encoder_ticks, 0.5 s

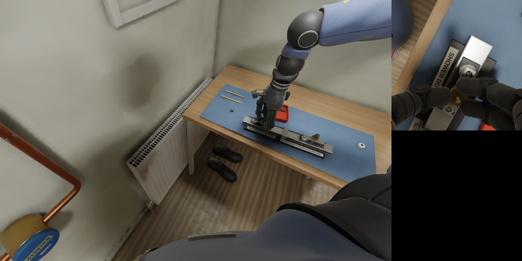R joints -39 115 30 134 -67 6 169, 528 -420 69, 0 0 -100, 94 -33 0, 7, tips 0 -18 158, 15 8 158, -15 16 161. Torso joints 536. Base. Camera 140 -14 606, 60 -17 -78, -26 -96 1
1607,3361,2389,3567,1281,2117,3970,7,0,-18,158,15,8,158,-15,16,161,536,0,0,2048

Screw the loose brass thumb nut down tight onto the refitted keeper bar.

1609,3356,2387,3567,1278,2114,3968,27,0,-28,159,15,25,159,-15,27,160,536,0,0,2048
